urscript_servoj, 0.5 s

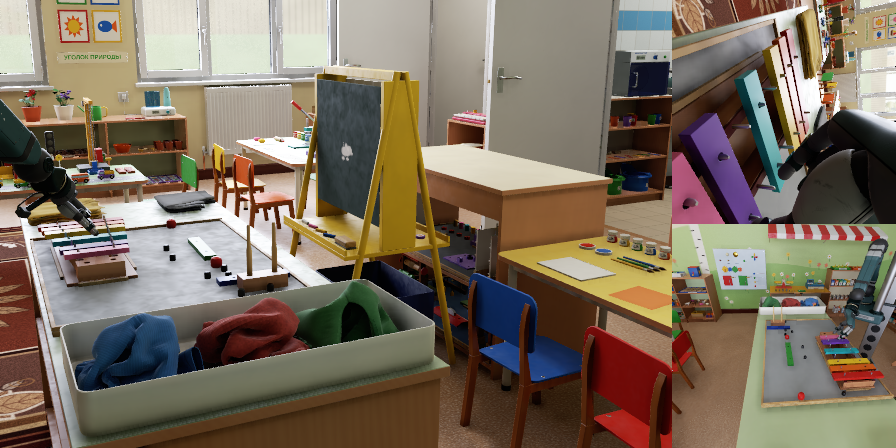R joints -91 28 106 -4 -51, 67 635 108, 46 39 -80, -63 78 1, 26, tips 15 19 124, 15 76 125, 6 44 74. Torso joints 471. Base. Camera 1041 -797 534, -26 93 -25, 96 26 0
servoj([-1.5863, 0.4800, 1.8459, -0.0748, -0.8853])
rq_move(186)
set_thumb([0.015, 0.019, 0.124])
set_index([0.015, 0.076, 0.125])
set_middle([0.006, 0.044, 0.074])
set_torso([0.471])
set_base([0.000, 0.000, 0.0000])

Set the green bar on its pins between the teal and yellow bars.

servoj([-1.5285, 0.5578, 1.7260, -0.0487, -0.5890])
rq_move(182)
set_thumb([0.015, 0.017, 0.124])
set_index([0.015, 0.077, 0.125])
set_middle([0.006, 0.044, 0.075])
set_base([0.000, 0.000, 0.0001])
